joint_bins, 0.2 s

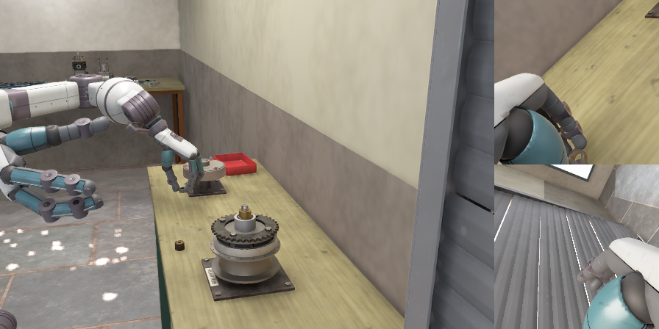R joints 58 40 21 143 6 -99 138, 617 -520 359, 99 -3 11, 1 -91 -41, 119, tips 21 -14 152, 30 130 154, 6 130 155. L joints 127 60 -90 124 60 -68 58, 706 183 64, 0 -1 -100, -98 20 0, 14, tips 22 -40 153, 30 -73 154, 5 -75 155. Torso joints 275. Base. Camera 765 -1168 541, 9 95 -30, 100 -10 -1

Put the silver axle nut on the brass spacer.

127 128 128 128 128 128 128 255 128 128 128 128 128 128 128 128 128 137 106 129 123 127 106 156 0 128 126 128 128 129 128 128 128 128 129 128 128 128
